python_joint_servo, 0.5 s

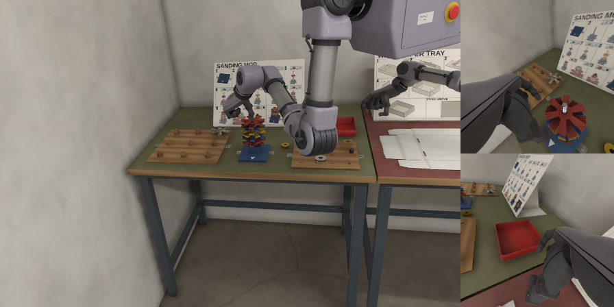R joints -27 20 119 39 -55 4, 324 -252 852, -9 39 -91, 99 13 -4, 28, tips 15 16 109, 24 76 110, 5 43 74, -11 40 66, -27 38 59. L joints -12 10 126 4 -76 45, 421 294 960, 14 -33 -93, -85 -52 6, 36, tips 15 -11 124, 24 -82 126, 5 -43 74, -11 -40 66, -27 -38 59. Torso joints 553. Base. Camera -728 836 1494, 81 -34 -47, -43 -90 -10
right.servo_j([-0.464, 0.351, 2.085, 0.681, -0.967, 0.078])
right.gripper.move(0.028)
right.move_thumb(0.015, 0.016, 0.109)
right.move_index(0.024, 0.076, 0.110)
right.move_middle(0.005, 0.043, 0.074)
right.move_ring(-0.011, 0.040, 0.066)
right.move_little(-0.027, 0.038, 0.059)
left.servo_j([-0.205, 0.176, 2.206, 0.071, -1.327, 0.779])
left.gripper.move(0.036)
left.move_thumb(0.015, -0.011, 0.124)
left.move_index(0.024, -0.082, 0.126)
left.move_middle(0.005, -0.043, 0.074)
left.move_ring(-0.011, -0.040, 0.066)
left.move_little(-0.027, -0.038, 0.059)
torso.move(0.553)
base.move(0.000, 0.000, 0.000)

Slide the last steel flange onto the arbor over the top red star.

right.servo_j([-0.465, 0.348, 2.086, 0.679, -0.969, 0.076])
right.gripper.move(0.029)
right.move_index(0.023, 0.076, 0.109)
right.move_little(-0.027, 0.038, 0.060)
left.servo_j([-0.207, 0.179, 2.207, 0.071, -1.326, 0.780])
left.move_index(0.023, -0.082, 0.126)
left.move_middle(0.005, -0.044, 0.073)
base.move(-0.011, 0.003, 0.064)
